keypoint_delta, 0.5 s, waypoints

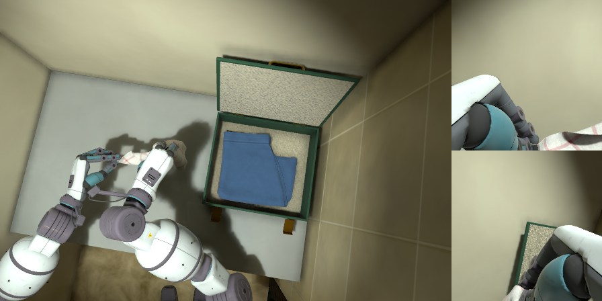R -184 914 147, 2 86 52, 65 -41 64, 0, tips 21 48 155, 30 65 155, 5 61 155. L -358 1018 130, 69 57 44, 33 30 -90, 0, tips 18 -53 153, 31 -61 155, 6 -62 154. Base. Camera 1330, 0 99 15, 100 0 0

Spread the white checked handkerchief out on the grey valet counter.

R505503501496504494500500501t505537483i499476489m501488493 L495491507495508497496507497t507469486i497522490m501509496 B500500500
